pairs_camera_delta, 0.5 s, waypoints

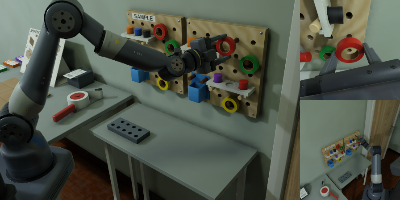R 251 -178 1013, 83 -37 42, -27 -92 -28, 62. Camera 793, -8 -87 -48

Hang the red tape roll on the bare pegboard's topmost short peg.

position x=+10 y=-4 z=+5 rotation rx=+1.6 ry=+0.3 rz=-0.4 grip=-10
